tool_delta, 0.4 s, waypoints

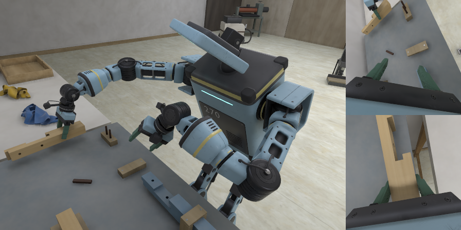R -515 673 952, -26 93 -26, -67 2 74, 60. L -95 538 715, -58 77 25, 81 57 13, 80. Base. Camera 742, 2 50 87, 100 -4 0

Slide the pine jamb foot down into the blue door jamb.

R460359451548482479490 L500501500500500500500 B500500500
